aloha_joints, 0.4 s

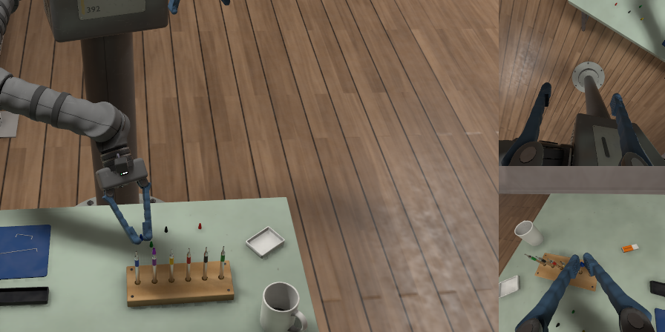R joints 86 27 -95 82 -152 65 -133, 775 -110 175, 73 9 -68, 11 -99 -1, 7. L joints 122 48 -75 129 -96 132 -136, 291 177 418, 0 0 -100, 6 -100 0, 124. Camera 1760 -350 1347, -66 32 -68, 37 93 8
[2.124, 0.839, -1.305, 2.244, -1.675, 2.300, -2.369, 1.00, 1.500, 0.479, -1.658, 1.428, -2.644, 1.126, -2.322, 0.06]

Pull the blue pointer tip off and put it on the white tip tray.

[2.125, 0.839, -1.305, 2.245, -1.675, 2.299, -2.369, 1.00, 1.509, 0.297, -1.640, 1.352, -2.634, 1.157, -2.355, 0.00]
